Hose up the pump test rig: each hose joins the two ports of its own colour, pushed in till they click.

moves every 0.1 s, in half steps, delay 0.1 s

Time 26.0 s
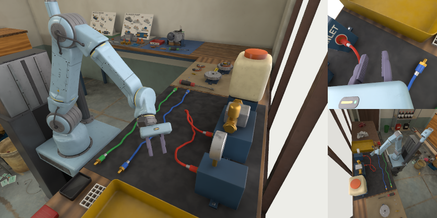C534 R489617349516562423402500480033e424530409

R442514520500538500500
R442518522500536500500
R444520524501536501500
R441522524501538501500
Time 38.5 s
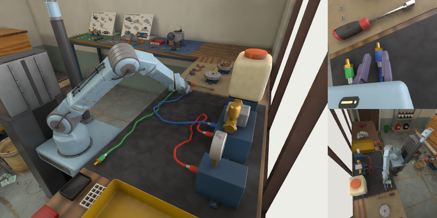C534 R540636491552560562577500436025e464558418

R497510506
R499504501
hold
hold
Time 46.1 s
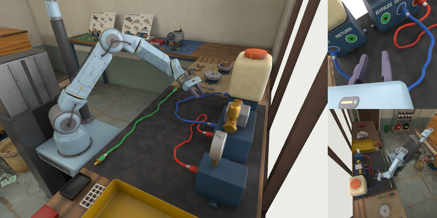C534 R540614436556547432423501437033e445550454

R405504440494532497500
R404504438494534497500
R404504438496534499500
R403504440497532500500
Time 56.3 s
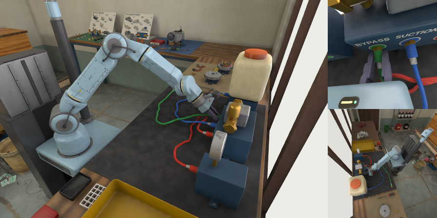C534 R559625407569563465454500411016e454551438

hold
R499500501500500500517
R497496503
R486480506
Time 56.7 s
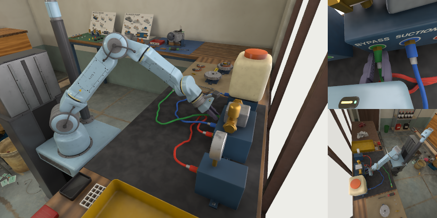C534 R559625407569563465454500411016e454551438

R473462513500498500500
R460450531500490500500
R454456550500480500500
R460474564500470500500
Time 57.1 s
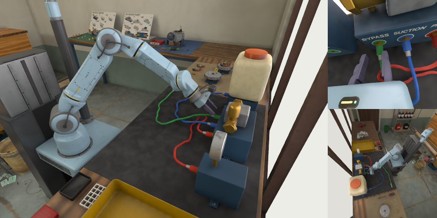C534 R554618410570563467457500410033e447546437

R472496567499466499500
R477506570499464499500
R476506574500462500500
R476504568501464499500
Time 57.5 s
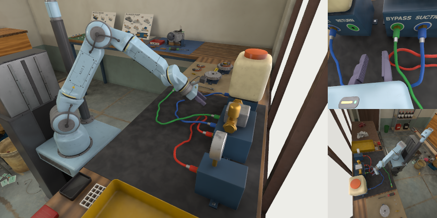C534 R546615427577563487484500401033e437540440

R476504571501464499500
R475506575500462500500e484490502
R474504567500464500500e489490492
R473504568501464499500e490492493
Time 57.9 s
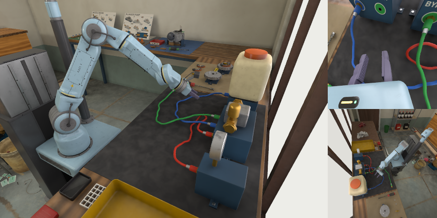C534 R542616441578562507508500400033e434539442

R473504571501462499500
R473504571500464500500
R472504573500464500500
R470504571501462499500
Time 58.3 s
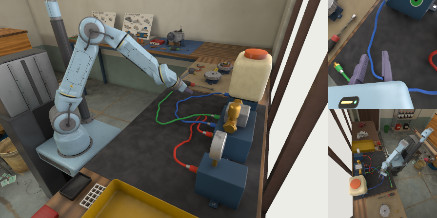C534 R536617456574562528535500406033e432537441

R473506568501462499500
R472508570500462500500
R472512570500464500500
R472516570501464499500
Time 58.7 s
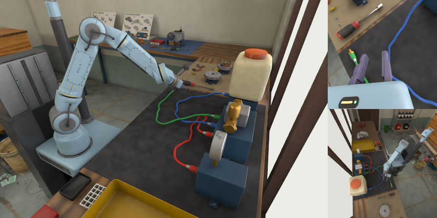C534 R530618472563561547560500420033e433537441

R470522571501462499500
R472526567500464500500
R472524561500466500500
R478520546501474499500
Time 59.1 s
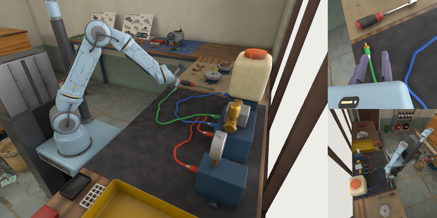C534 R523623489547561564581500441033e438541444

R486512529503484500500
R495506514501492501500
hold
R500500500
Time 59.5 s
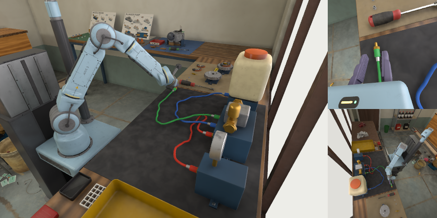C534 R521626494539560570587500451033e440542445

hold
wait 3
R497522514500502500497
R498542528
R498554531499500499494e518526534
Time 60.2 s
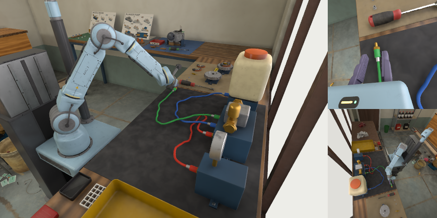C534 R520627495540560569587500450033e440543445

R499548518499500499493
R497532511
R497516506
hold
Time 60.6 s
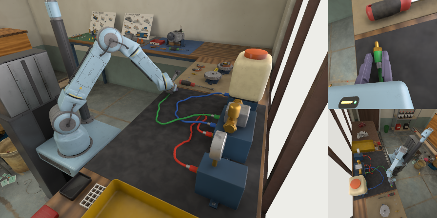C534 R520637500540560569586500450023e444548451

hold
R499502501501500501477
hold
R496502501
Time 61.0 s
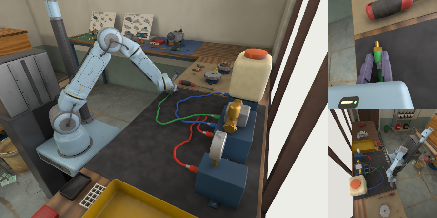C534 R520637500540560569586500450017e444548451

hold
R499502501
hold
hold
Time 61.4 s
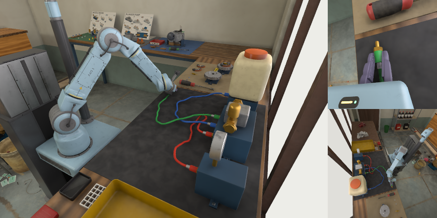C534 R519637500540560569586500450016e444548451

hold
R506476494500504500500
R512450487500512500500
R522426474500522500500
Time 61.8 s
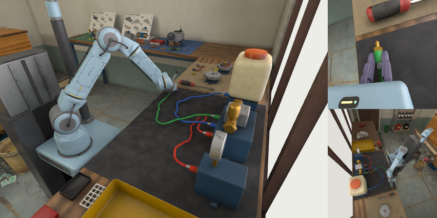C534 R520634500542560568585500448016e443547450

R533420465500530500500
R537438458499534499500
R542460454500538500500
R542476454500540500500
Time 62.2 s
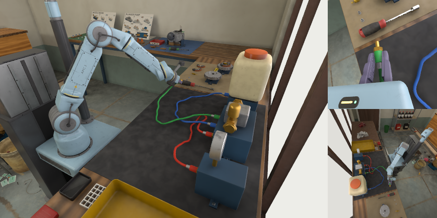C534 R527620492556560557571500430016e436541446

R542480454500540500500
R540480455500538500500
R540484453500538500500
R540486453499540499500
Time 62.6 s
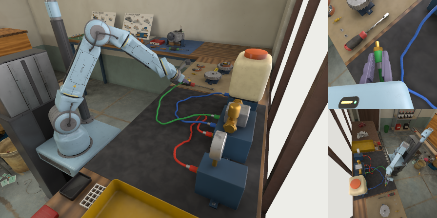C534 R536615481570560539548501412016e434540447

R541490451499540499500
R541494451500538500500
R543496450501538499500
R543502450500538500500
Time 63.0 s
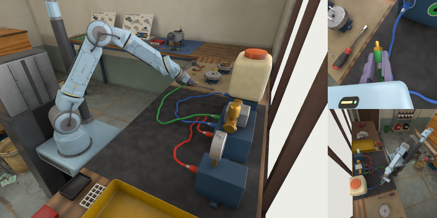C534 R545613470579560516520500402016e435541448

R544508451500538500500
R546514444500540500500
R544522448499540499500
R547526445499538499500
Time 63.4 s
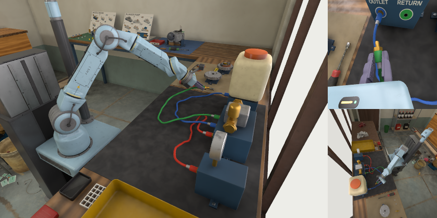C534 R554616459580560493490500400016e441546450

R547526448500536500500
R547528448500536500500
R546528452500534500500
R536522465499526499500
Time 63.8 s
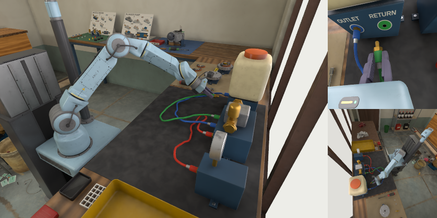C534 R564622448575559471464500407016e451555453

R525516477499516499500
R512508487
R504502496500502500500
hold
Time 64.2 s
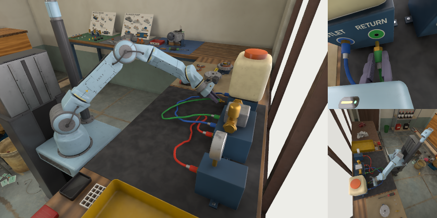C534 R569624443572559463454500411016e458562453

hold
hold
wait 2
R508500494
R517500488
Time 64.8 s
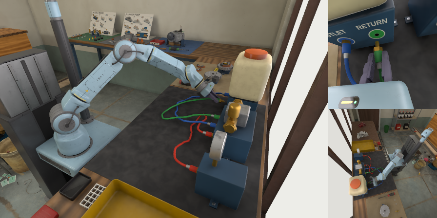C534 R570624443572559463454500411016e458562453

R518500487
R517500488
R517500491
R517502491
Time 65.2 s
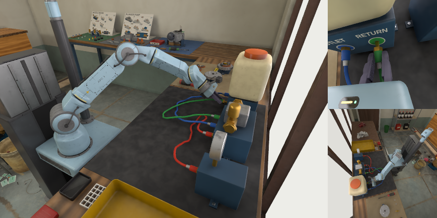C534 R573624441572559463454500411016e461564451

R518500490
R522500488501500499500
R522500488
R522500488
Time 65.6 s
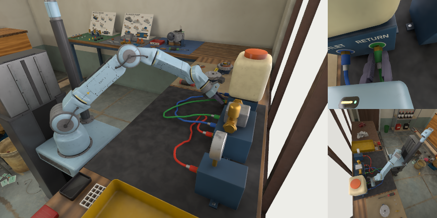C534 R575624440571560463454500411016e463565449

R527500487
R528500485
R529500484
hold
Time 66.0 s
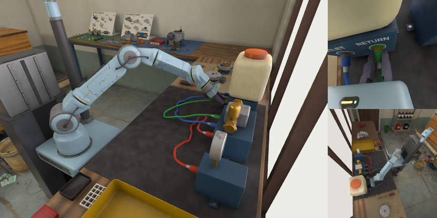C534 R576624439571560463454500411016e464566447

R517500491
R508500494
R503500497
R499500499
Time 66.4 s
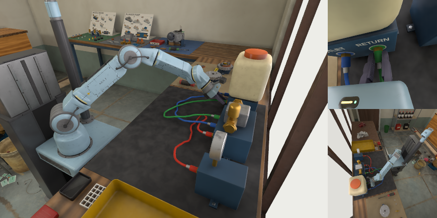C534 R576624439571560463454500411016e464566448

R497500500
hold
hold
R500500500500500500517
R499498501
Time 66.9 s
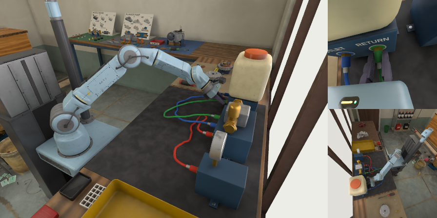C534 R576624439572559463454501411016e463566448

R489484506
R476466510500500500516
R459446516
R448438522500500500513
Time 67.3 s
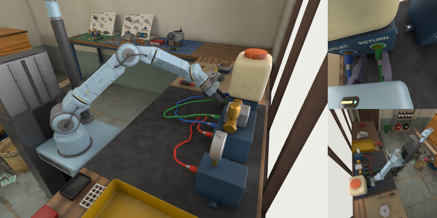C534 R573621440572559463454501411039e461563448

R438434530
R436438535500500500521e437450511
R438444535e439456511
R441448535500500500514
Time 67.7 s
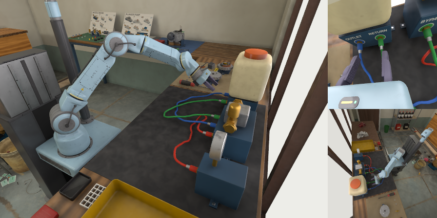C534 R559606447572559464454501411064e445549450

R455460524
R469476518
R487490510
R496496504
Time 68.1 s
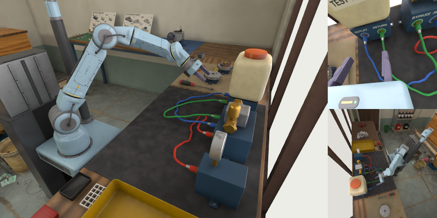C534 R551599452572559464454501411072e439544450

hold
R500500500
hold
hold
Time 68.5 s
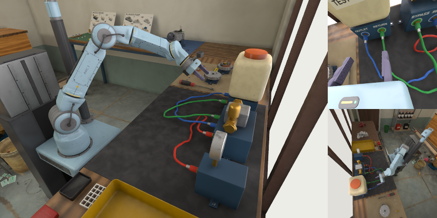C534 R550598453572559463454501411072e439544450

hold
hold
hold
hold
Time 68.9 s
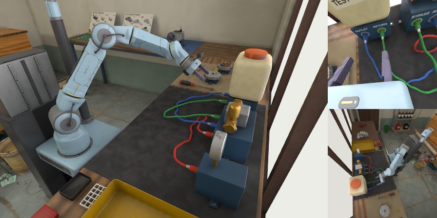C534 R551598453572559463454501411072e439544450

done
